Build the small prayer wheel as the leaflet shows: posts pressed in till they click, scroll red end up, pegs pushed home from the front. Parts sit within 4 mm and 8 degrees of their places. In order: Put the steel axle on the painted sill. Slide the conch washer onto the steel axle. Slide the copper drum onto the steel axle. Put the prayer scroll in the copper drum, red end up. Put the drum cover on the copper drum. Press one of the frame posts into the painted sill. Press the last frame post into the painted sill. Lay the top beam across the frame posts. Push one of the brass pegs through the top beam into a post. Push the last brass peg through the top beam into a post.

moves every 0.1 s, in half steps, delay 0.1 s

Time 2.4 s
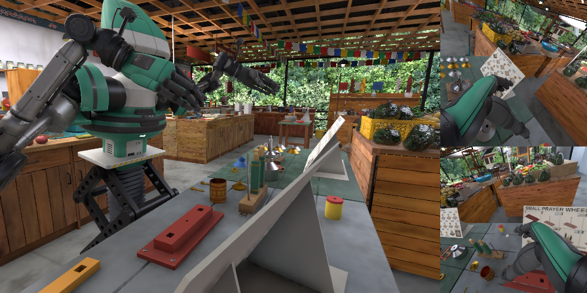C511 R479496387538568563586499449096t515488623i521606624m504606625r487607622l472604602e386531361 L551483484560555441431497427096t515512623i521394624m504394625r487393622l472396602e490472575

hold
Lm500502500
Li498500500m500519499r500511501l500502501
Li496500500m500544485r500542494l502524507
Li495500500m502555462r502563467l506554496
Lm502540456r503550448l507561468
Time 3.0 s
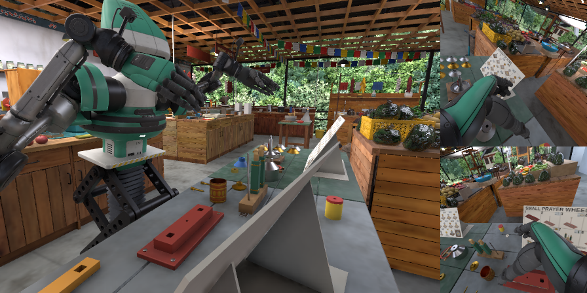C511 R479496387538568563586499449096t515488623i521606624m504606625r487607622l472604602e386531361 L551483484560555441431497427086t515512623i518395624m504428617r487423620l473411608e490472575

Li498500500r502523457l505538455
Ll501511465
Lm500501494l500500486
Lm500500495r500500498l501500497
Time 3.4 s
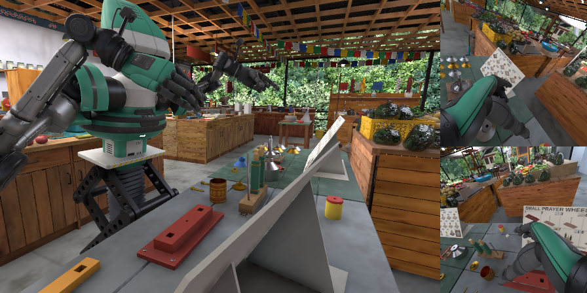C511 R479496387538568563586499449096t515488623i521606624m504606625r487607622l472604602e386531361 L551483484560555441431497427072t515512623i515395624m506457579r490461570l478462564e490472575

Lr500500498l501500498
Ri501500500r500489501l500498501 Lr500500498
Ri502500500m501500500r500458494l502476507 Lr500500498
Ri502500500m502500500r502437467l506446496 Ll500500499
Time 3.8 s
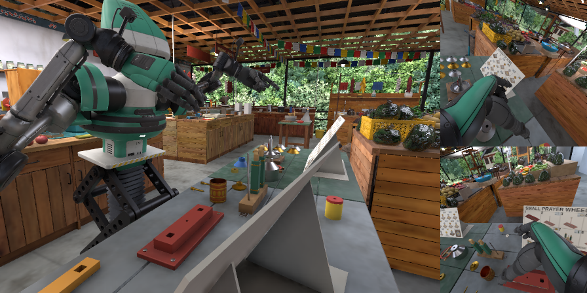C511 R479496387538568563586499449096t515488623i522605624m504606625r487599622l472602603e386531361 L551483484560555441431497427072t515512623i515395624m506456574r490461568l479462561e490472575

Rm502500500r503450448l507439468
Rl505462455 Lr500499499l500499499
Rl501489465
Rl500500486 Lr500499499
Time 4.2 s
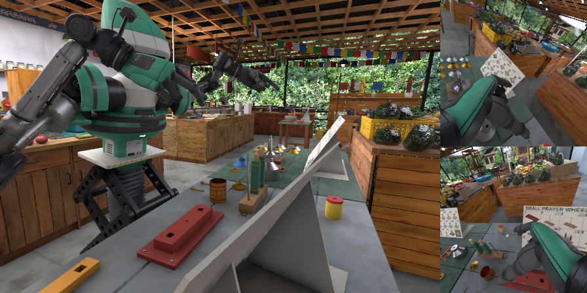C511 R479496387538568563586499449096t515488623i523606624m506606625r490540572l479537570e386531361 L551483484560555441431497427072t515512623i515395624m506456574r490460567l479461560e490472575

Rr500500495l501500495
Rl501501497
Rr500501497l500501497 L498504497499502503500
Rl500501499 L494510490497506507500
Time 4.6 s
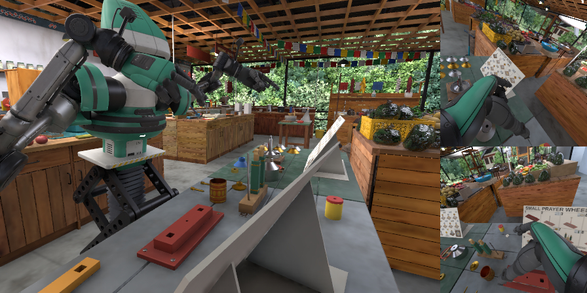C511 R479496387538568563586499449096t515488623i523606624m506606625r490540567l479539561e386531361 L551483484560555441431497427072t515512623i515395624m506456574r490460566l479461560e490472575

L491518482494510513500
L486526474492514517500
L480532468490516521500e500502500
L473536461486520526500e498502501
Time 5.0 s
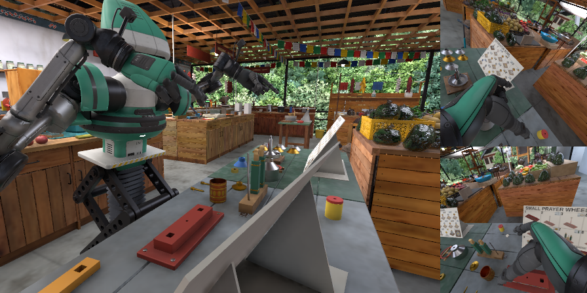C511 R479496387538568563586499449096t515488623i523606624m506606625r490540566l479539560e386531361 L549487480550557435427488433072t515512623i515394624m506456574r490460566l479461560e490473575

L464538454482522531500e499504503
L455536448478526536500e502512503
L447534443474528540500e500510504
L440528439467528545500e500512504
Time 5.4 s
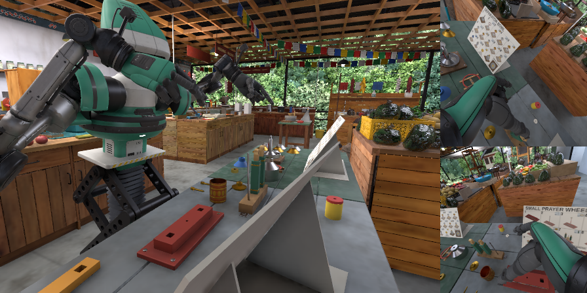C511 R479496387538568563586499449096t515488623i523606624m506606625r490540566l479539560e386531361 L540495470526556421423463448072t515512623i515394624m506456574r490460566l479461560e490473576

L433516436462526548500e502512503
L428502435457526551500e504516502
L427486437451524553500e502518503
L431468440444520557500e503522505
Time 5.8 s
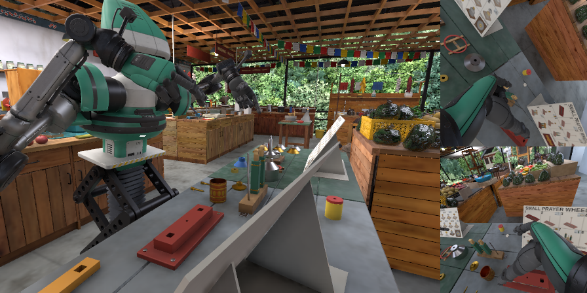C511 R479496387538568563586499449096t515488623i523606624m506606625r490540566l479539560e386531361 L526497456496535406435428476072t515512623i515394624m506456574r490460566l479461560e491475576

L441448445439514560500e502516503
L458432453435508562500e502516503
L479418463432500564500e504522502
L502410477431492570500e504526502
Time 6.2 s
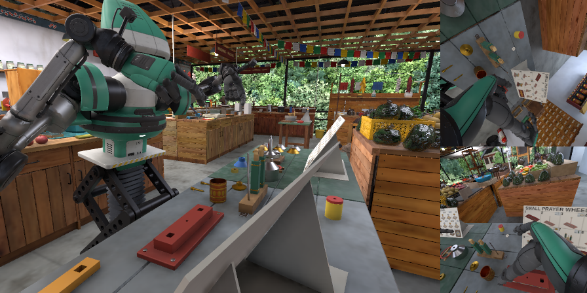C511 R479496387538568563586499449096t515488623i523606624m506606625r490540566l479539560e386531361 L515484445484489402469406516072t515512623i515394624m506456574r490460566l479461560e491477576

L527410490433484573500e504524502
L550416504438478577500e504524502
L565430516442474584500e504526502
L575448526446474591500e502526503
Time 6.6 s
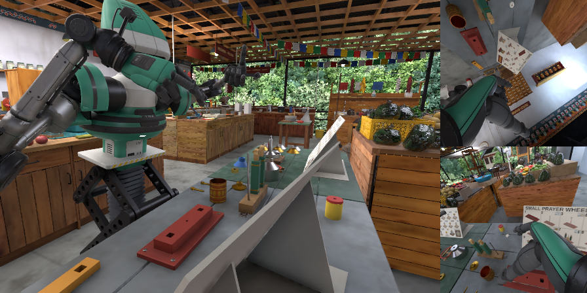C511 R479496387538568563586499449096t515488623i523606624m506606625r490540566l479539560e386531361 L522465444513446417511417555072t515512623i515394624m506456574r490460566l479461560e491480577

L580466532451474595500
L584486535457476596500
L581504538460476597500
L580524540462476597500e504528502
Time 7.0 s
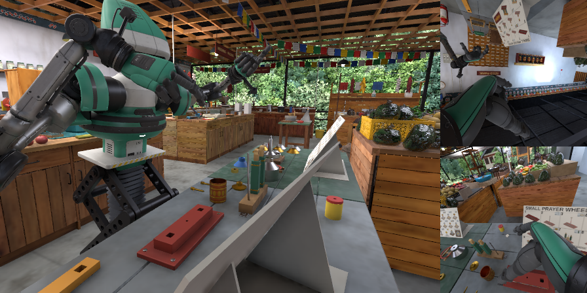C511 R479496387538568563586499449096t515488623i523606624m506606625r490540566l479539560e386531361 L540460451563448442540458581072t515512623i515394624m506456574r490460566l479461560e492485577

L570540539465476598500
L560560535471478599500
L546570532474480597500
L533580529479482594500
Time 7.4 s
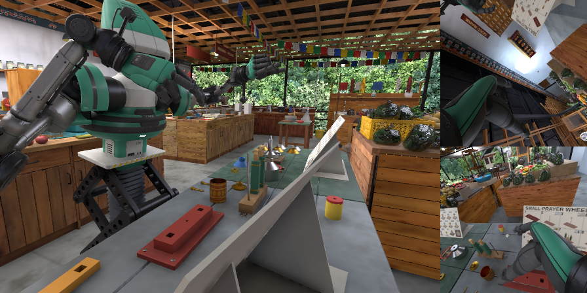C511 R479496387538568563586499449096t515488623i523606624m506606625r490540566l479539560e386531361 L555471459592492463538507592072t515512623i515394624m506456574r490460566l479461560e492490578

L516584525482484592500
L501584521485486588500
L486582516486488587500e498516504
L473578513490492582500e496510505
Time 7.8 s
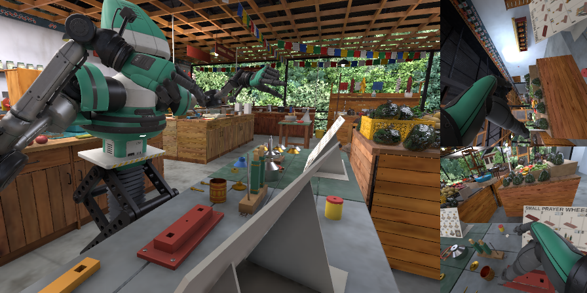C511 R479496387538568563586499449096t515488623i523606624m506606625r490540566l479539560e386531361 L557490464584545470514536592072t515512623i515394624m506456574r490460566l479461560e492495578

L463570509493494578500e497510502
L458562508494496573500e498512501
L451548505495498567500
L448544504496500562500
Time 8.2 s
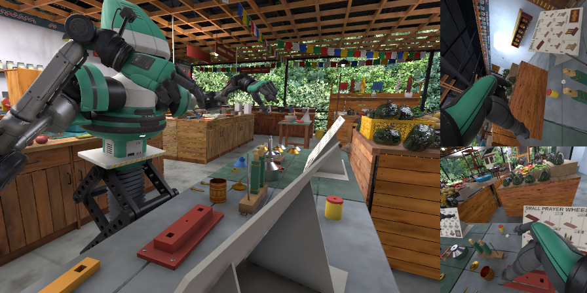C511 R479496387538568563586499449096t515488623i523606624m506606625r490540566l479539560e386531361 L548505466552580469489542590072t515512623i515394624m506456574r490460566l479461560e491498578

L448532504499502555500
L451526505499502550500
L454518503499502543500
L459514502499504536500
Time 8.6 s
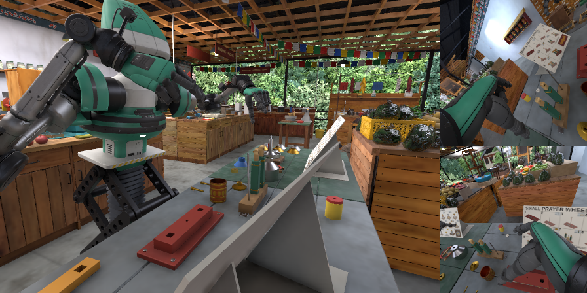C511 R479496387538568563586499449096t515488623i523606624m506606625r490540566l479539560e386531361 L537512467519593467474537589072t515512623i515394624m506456574r490460566l479461560e491500578

L466510503499504529500
L473506503501504523500
L479504501499502517500
L487500501499502510500
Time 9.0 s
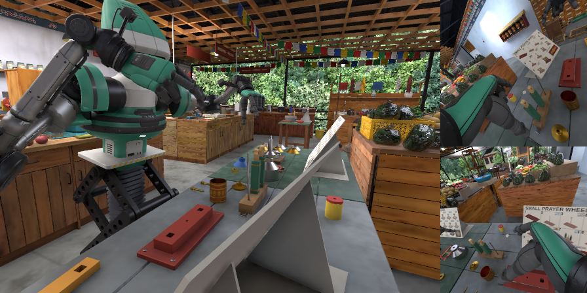C511 R479496387538568563586499449096t515488623i523606624m506606625r490540566l479539560e386531361 L530514467500594467470532590072t515512623i515394624m506456574r490460566l479461560e491502578

L494500502500500504500e498492501
L500498500501500502500e499488503
L500500500e500492500
hold
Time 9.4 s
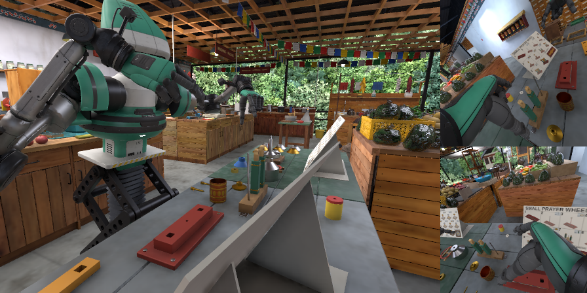C511 R479496387538568563586499449096t515488623i523606624m506606625r490540566l479539560e386531361 L528514467497594467469531590072t515512623i515394624m506456574r490460566l479461560e490501578

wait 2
R499498503502500499500
R499494510506498498500e499500498
R500490519513494499500e496496498
R500486526521492496500e492494498
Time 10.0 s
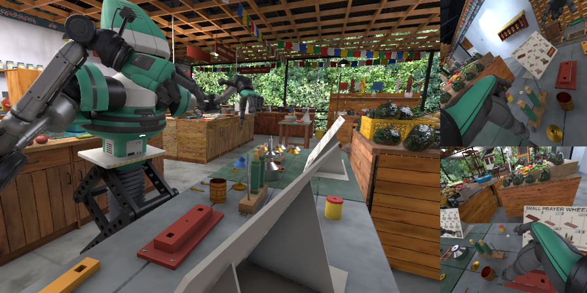C511 R479495388538566564586499450096t515488623i523606624m506606625r490540566l479539560e386531361 L528514467497594467469531590072t515512623i515394624m506456574r490460566l479461560e490501578

R501478532528492496500e489494498
R499474539536490496500e486494497
R497466544542488495500e486492497
R496460545550488497500e483494499
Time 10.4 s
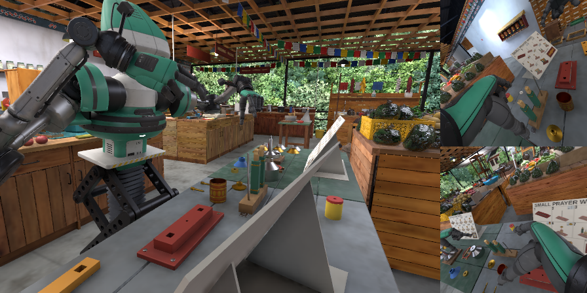C511 R479491395535553577589506455096t515488623i523606624m506606625r490540566l479539560e384529360 L528514467497594467469531590072t515512623i515394624m506456574r490460566l479461560e490501578

R493450545558488499500e482490497
R490438540567486500500e477488498
R489432531576488504500e477488498
R491422520584488509500e477486498
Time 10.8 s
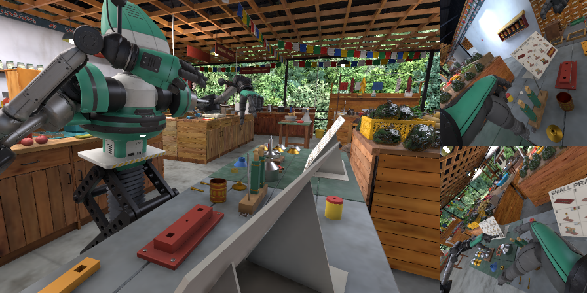C511 R477480405527519594593520469096t515488623i523606624m506606625r490540566l479539560e380527360 L528514467497594467469531590072t515512623i515394624m506456574r490460566l479461560e490502578

R495420503591490513500e476486499
R499416484598492516500e476482499
R505420463604492522500e476484499
R509428451611488529500e480486498
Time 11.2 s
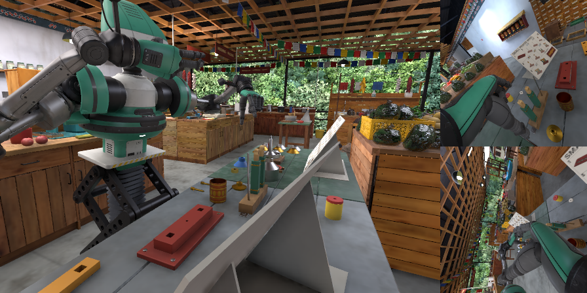C511 R475462406521463591591540495096t515488623i523606624m506606625r490540566l479539560e375524359 L528514467497594467469531590072t515512623i515394624m506456574r490460566l479461560e490501578

R514440439618484537500e482490502
R520458431622480543500e485494502
R530480420624478547500e485494502
R540506413626476550500e487494501
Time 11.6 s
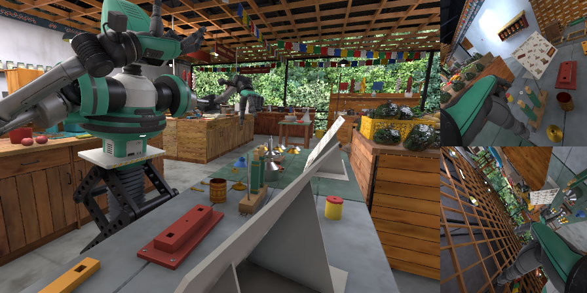C511 R478448393531415543577549541096t515488623i523606624m506606625r490540566l479539560e371521359 L528514467497594466469531590072t515512623i515394624m506456574r490460566l479461560e490501578

R545532410629478553500e485494502
R548560415628478556500e485494502
R548586427629480558500
R545608443627482559500
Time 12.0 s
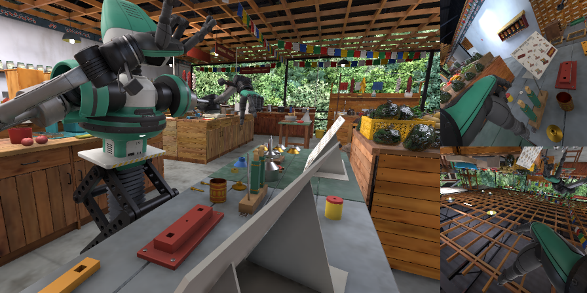C511 R489453373562426476553517583096t515488623i523606624m506606625r490540566l479539560e369519359 L528514467497594467469531590072t515512623i515394624m506456574r490460566l479461560e490502578

R537624462624484561500e488490500
R525628479620486559500e488490500
R509606487618488551500e489494502
R496580493615492543500e492496503
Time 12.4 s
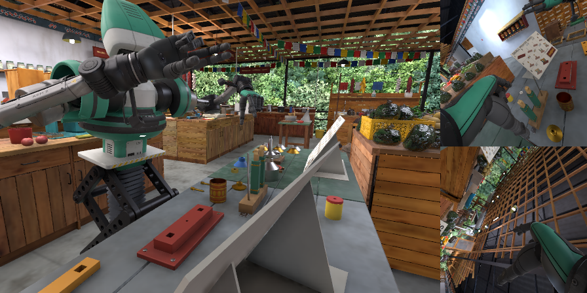C511 R498479363586495449546463581096t515488623i523606624m506606625r490540566l479539560e366517359 L528514467497594467469531590072t515512623i515394624m506456574r490460566l479461560e490502578

R485564498606498540500
R473564498586502545500
R462562500565504551500
R458558508554502551500e477458498
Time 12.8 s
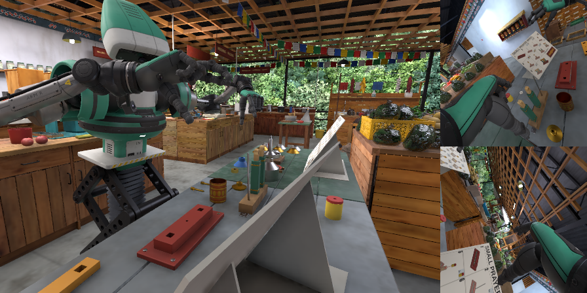C511 R495497363579553469561434543096t515488623i523606624m506606625r490540567l479539560e364516360 L528514467497594467469531590072t515512623i515394624m506456574r490460566l479461560e490502578

R455550519548500545500e481464500
R456540528541498543500e483466499
R458530531537496540500e491466496
R462522534532496536500e495470496
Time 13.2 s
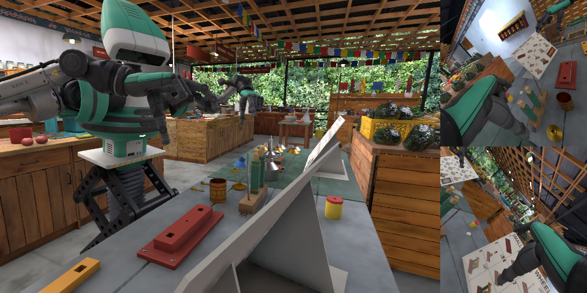C511 R485509367556582493581447522096t515488623i523606624m506606625r490540567l479539560e360509360 L528514467497594467469531590072t515512623i515394624m506456574r490460566l479461560e490502578

R465516531529496531500e493472497
R470512531523496525500e496476498
R476508525518496522500e501480497
R480504520512496516500e497486499
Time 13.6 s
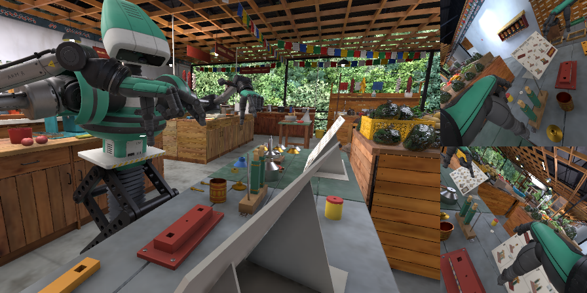C511 R478513374536592512591462515096t515488623i523606624m506606625r490540567l479539560e359504359 L528514467497594466469531590072t515512623i515394624m506456574r490460566l479461560e490502578

R487500513509498511500
R493502507
hold
hold
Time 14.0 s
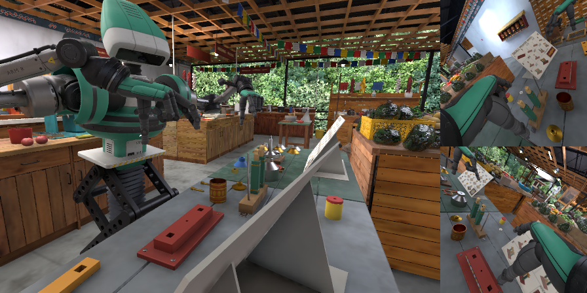C511 R474514377528594518594469514096t515488623i523606624m506606625r490540567l479539560e358502359 L528514467497594467469531590072t515512623i515394624m506456574r490460566l479461560e490501578

R500498500
hold
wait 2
R500500500500498500500t500505501i500492501m500495500 Lt500495501i500504501
Rt500510501i500486501m500489500 L500498500t500490502i500510502
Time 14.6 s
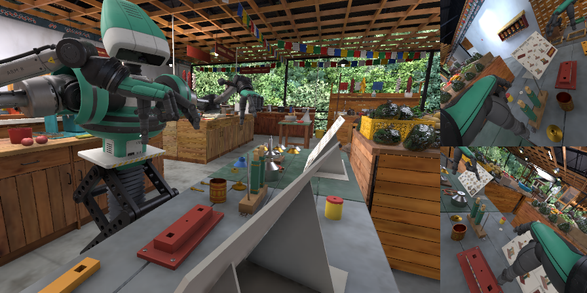C511 R474514377528594518594469515096t515488623i523605624m506606625r490540567l479539560e358502359 L528514467497594467469531590072t515512623i515395624m506456574r490460566l479461560e490501578

R500498500t500511501i501486501m500488500 Lt500489501i500512501
Rt500513500i501489500m500488500 Lt500489500i500513496
Rt500512500i500490500m500488500 Lt500490494i500511491
Rt500511500i500496500m500489500 Lt500489488i500512484
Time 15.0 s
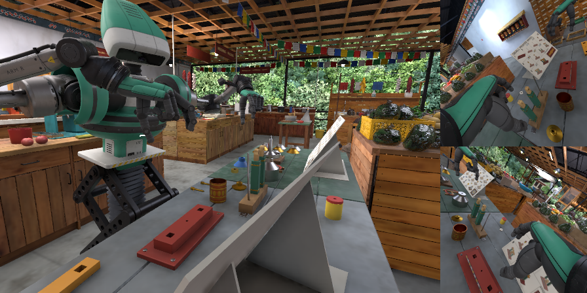C511 R474514377528594519594469515072t515503624i524588626m506591625r490540567l479539560e358502359 L528514467497594467469531590049t515498624i516412623m506456574r490460566l479461560e490501578

Rt500506500i500496500m500495500 Lt501488483i501511486
Rt500504500r500500499l500500499 Lt501490487i501510492
Rt500513499i499492499m500495499r500500497l500500498 Lt501489493i501510498
Rt500504500i500498500m500497500r500500499l500500499 Lt501490498i501505500
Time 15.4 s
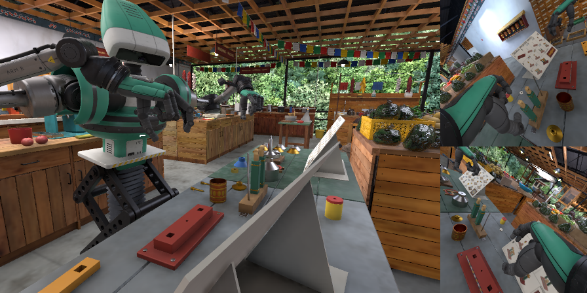C511 R474514377528594519594469515057t515511624i524582626m506584625r490540566l479539559e358502359 L528514467497594467469531590027t517483608i516426608m506456574r490460566l479461560e490501578

Rt500497500i500502500m500499500r500500501l500500501 Lt501490500i501505500
Rl500500501 Lt499500500i500502499l500500499
Rt500496500i500502500m500502500 Lt499506500i500501500
Lt500502499i500502500 B500496501
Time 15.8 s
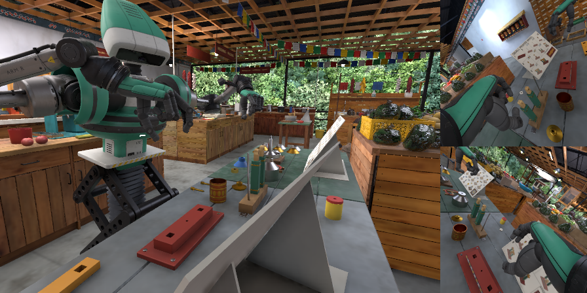C511 R474514377528594519594469515055t515512624i524582625m506582625r490540566l479539560e358502359 L528514467497594467469531590016t517475607i517432608m506456574r490460566l479461560e490501578

Lt501497499 B500486504
Li500502500 B500473509
Lt500496500 B500462513
Lt500494498i501507497m500500499r500500498 B501453515
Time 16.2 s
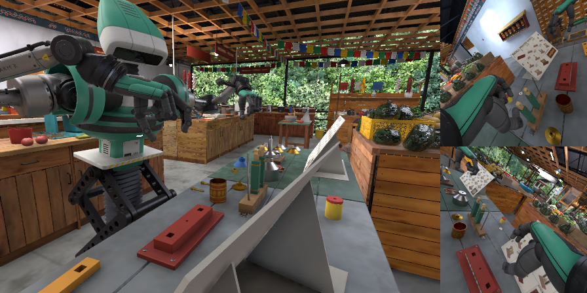C511 R474513375528594518594469517056t515512624i524582625m506583625r490540566l479539560e357502354 L527514466497594466468531589015t517475606i517433608m506457574r490460566l478461559e487501575

Lt500501500i500501500r500500499 B501446517
Lt500501500i500501500m500500501 B501443518
Lt500501501i499497501r500500501l500500501 B501445518
B501450517
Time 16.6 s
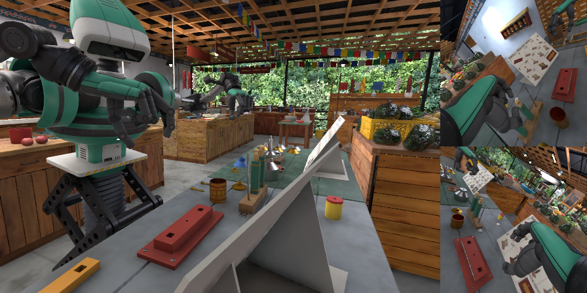C511 R467514356527594520593469521056t515512624i524582625m506583625r490540566l479539560e353502334 L515514450499594466463531588012t517473606i518435607m506457574r490460565l478461559e472501561

Li500499500 B501457515
B500467511
B500479506
hold
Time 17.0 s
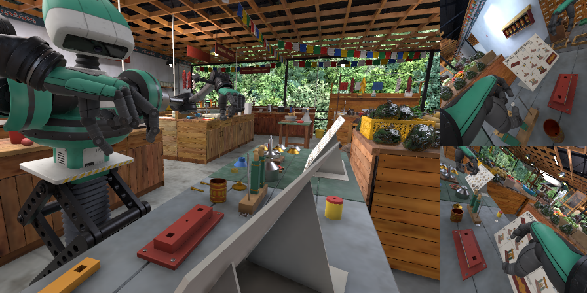C511 R463514344526594522592469525056t515512624i524582625m506583625r490540566l479539560e350502316 L508514439500594467460531586012t517472606i518434608m506457575r490460566l478461560e460501548

hold
hold
hold
hold
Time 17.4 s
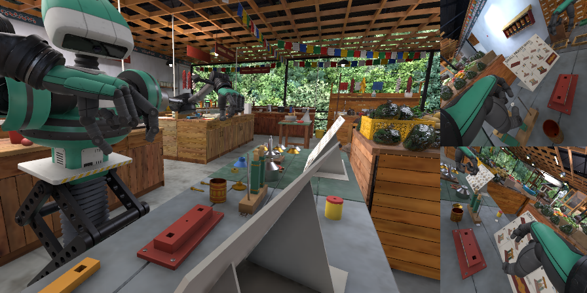C511 R463514345526594521592469525056t515512624i524582625m506583625r490540566l479539560e350502314 L508514440500594466460531586012t517472606i518434608m506457575r490460566l478461560e458501546

hold
Le504512495
Le506532491
Le511550484
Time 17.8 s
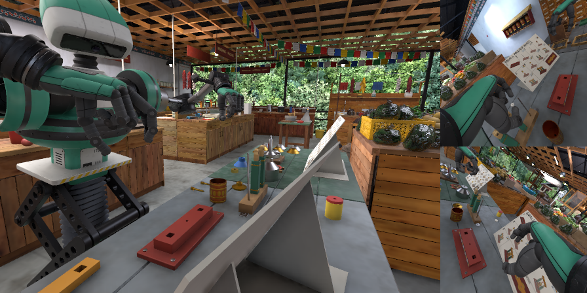C511 R463514344526594521592469525056t515512624i524582625m506583625r490540566l479539560e349502314 L507514439500594466460531586012t517472606i518434608m506457575r490460566l478461560e459502546

Le512564478
Le516574469
L500500500e516582459
Le516584450
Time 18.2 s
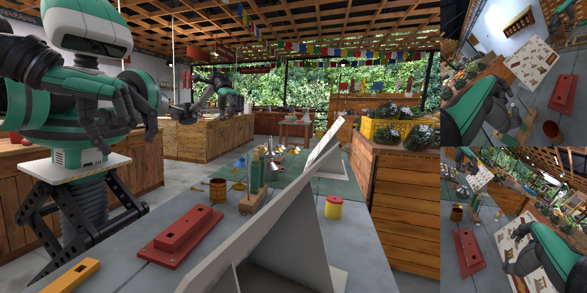C511 R463514344526594521592469525056t515512624i524582625m506583625r490540566l479539560e350502314 L508514439500594466460531586012t517472606i518434608m506457575r490460566l478461560e461514542

L500500500e515582441
Le515578434
Le515574427
Le513568420
